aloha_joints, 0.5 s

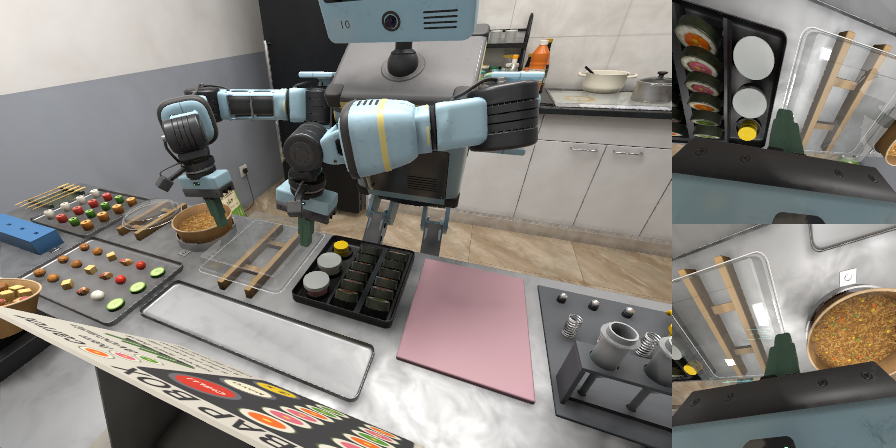R joints 132 67 -98 109 100 -85 42, 481 -334 887, 1 14 -99, 0 -99 -14, 0. L joints 136 -1 -102 82 -73 72 -100, 481 -106 886, -1 -14 -99, 1 -99 14, 0. Torso joints 334. Base. Camera 948 187 1273, -76 -36 -54, -40 92 -5
[2.368, -0.017, -1.784, 1.427, -1.269, 1.263, -1.745, 0.00, 2.305, 1.171, -1.705, 1.909, 1.743, -1.475, 0.729, 0.00, 0.334, 0.000, 0.000, 0.000]

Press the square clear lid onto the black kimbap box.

[2.313, -0.020, -1.820, 1.432, -1.318, 1.217, -1.746, 0.03, 2.235, 1.174, -1.723, 1.912, 1.690, -1.406, 0.721, 0.03, 0.334, 0.000, 0.000, 0.000]
